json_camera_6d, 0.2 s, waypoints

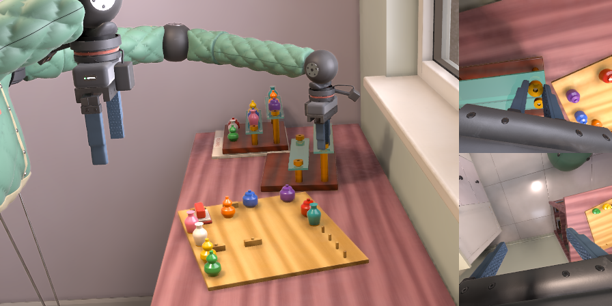R -174 -15 990, 7 95 31, 4 -32 95, 110. L 253 -26 1851, 7 95 31, -46 31 -83, 25. Base. Camera 1463, -7 -95 -31
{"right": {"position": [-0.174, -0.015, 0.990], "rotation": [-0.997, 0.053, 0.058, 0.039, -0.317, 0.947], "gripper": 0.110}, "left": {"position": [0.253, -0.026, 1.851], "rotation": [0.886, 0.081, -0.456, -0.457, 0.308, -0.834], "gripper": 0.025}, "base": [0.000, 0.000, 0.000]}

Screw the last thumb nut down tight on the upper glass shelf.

{"right": {"position": [-0.174, -0.015, 0.989], "rotation": [-0.997, 0.053, 0.059, 0.039, -0.318, 0.947], "gripper": 0.110}, "left": {"position": [0.253, -0.026, 1.851], "rotation": [0.886, 0.082, -0.456, -0.457, 0.309, -0.834], "gripper": 0.036}, "base": [0.000, 0.000, 0.000]}
